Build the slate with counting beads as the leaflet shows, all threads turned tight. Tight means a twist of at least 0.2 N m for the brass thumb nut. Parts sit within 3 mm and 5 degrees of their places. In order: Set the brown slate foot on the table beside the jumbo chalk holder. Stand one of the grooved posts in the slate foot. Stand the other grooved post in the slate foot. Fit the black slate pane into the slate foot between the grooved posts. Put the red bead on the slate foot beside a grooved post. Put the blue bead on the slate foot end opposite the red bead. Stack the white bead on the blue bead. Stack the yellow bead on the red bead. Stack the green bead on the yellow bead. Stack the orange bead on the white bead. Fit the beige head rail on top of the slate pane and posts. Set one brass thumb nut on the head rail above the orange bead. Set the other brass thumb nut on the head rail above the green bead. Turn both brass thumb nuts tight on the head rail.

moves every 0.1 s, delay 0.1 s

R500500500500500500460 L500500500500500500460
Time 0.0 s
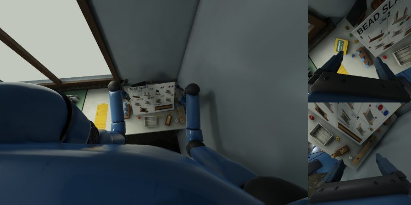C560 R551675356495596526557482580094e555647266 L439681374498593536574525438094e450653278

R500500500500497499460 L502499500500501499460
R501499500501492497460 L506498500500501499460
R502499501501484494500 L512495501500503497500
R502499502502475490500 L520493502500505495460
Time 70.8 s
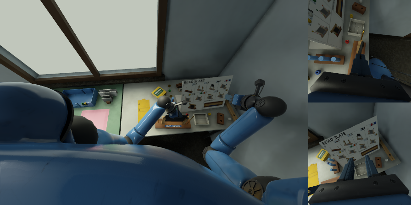C560 R609626333512574566599499483034e575648258 L547674324557582500499500400003e460653272

L499516499
L499511499
L499507500
L500504500
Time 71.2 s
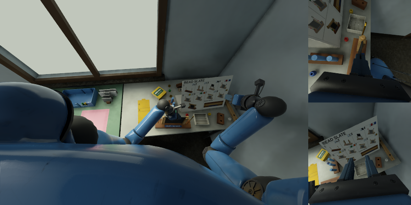C560 R609626333512574566599499483034e575648258 L547682324557582500499501400003e458653270

L500502500
hold
hold
L500499500
hold
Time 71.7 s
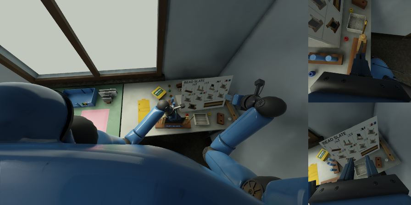C560 R610626334512574566599499483034e575648258 L547683324557582500499501400003e458653270

hold
hold
L500500500500500500514
hold
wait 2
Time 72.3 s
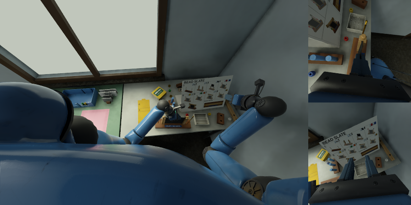C560 R610626334512574566599499483034e575648258 L547683324557582500499500400003e458653270

hold
hold
L499498499
L498495499
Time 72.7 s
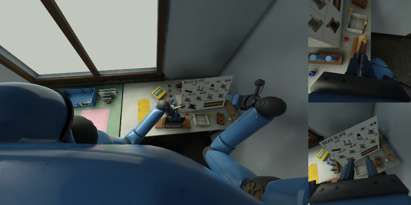C560 R609626334512574566599499483034e575648258 L547683324557582500499500400017e458653270

L495490500
L492480501
L493474506500500500520
L500478516500500501500
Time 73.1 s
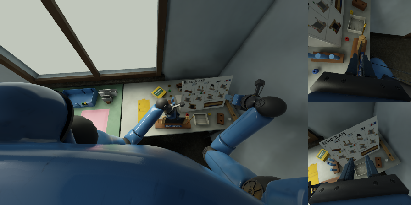C560 R610626334512574566599499483034e575648258 L545676324557582500499500400017e458653270

L509485527499500503500
L520492538499500503500
L527501541499500503500
L531514534499500503500
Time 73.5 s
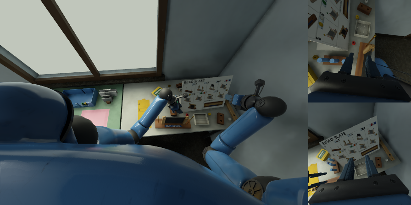C560 R610626334512574566599499483034e575648258 L551671338554584499499499400037e467651281

L533526524500499502500
L533537513500499501500
L532546504500500501500
L529552498501500502500
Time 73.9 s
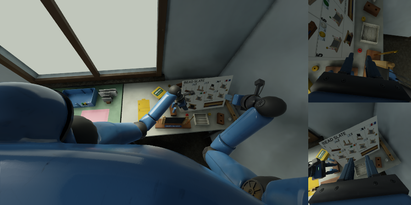C560 R609626333512574566599499483034e575648258 L565684347552586498499498400037e478646291

L524551495502500502500
L518543493
L512532493501500501500
L505520494501500501500
